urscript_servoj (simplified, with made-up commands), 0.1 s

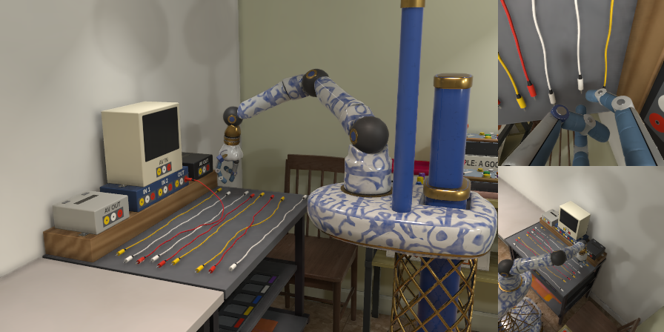R joints -130 -64 -126 80 -62 58 49, 616 -199 62, 13 -9 -99, 84 -51 16, 26, tips 0 28 102, 15 8 147, -15 9 147. Torso joints 544. Base. Camera -211 1549 608, 38 -89 -25, -92 -39 -2
servoj([-2.2757, -1.1171, -2.1914, 1.3979, -1.0882, 1.0110, 0.8519])
rq_move(209)
set_thumb([0.000, 0.028, 0.102])
set_index([0.015, 0.008, 0.147])
set_middle([-0.015, 0.009, 0.147])
set_torso([0.544])
set_base([0.000, 0.000, 0.0000])

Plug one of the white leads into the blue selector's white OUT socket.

servoj([-2.3149, -1.1387, -2.2037, 1.3121, -1.0323, 1.0908, 0.9310])
rq_move(208)
set_thumb([0.000, 0.029, 0.102])
set_index([0.015, 0.009, 0.147])
set_base([0.000, 0.000, 0.0002])
